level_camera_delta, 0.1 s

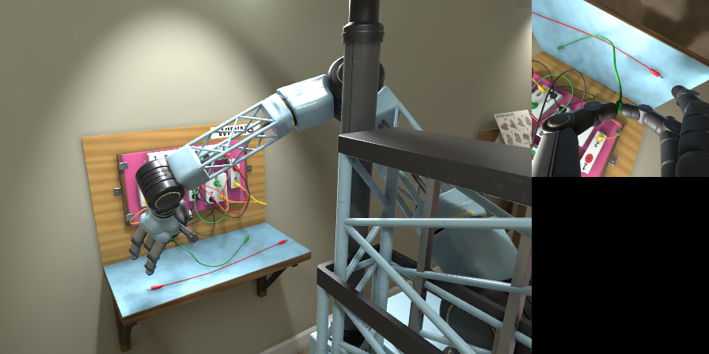R -270 441 891, -16 76 63, -64 40 -65, 4, tips 0 -16 158, 30 93 176, 0 11 162, -30 94 177. Base. Camera 1342, 0 29 96, 100 1 0

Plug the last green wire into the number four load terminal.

R521499525500505500496t500509494i500500500m500487493r500499500 B502500521
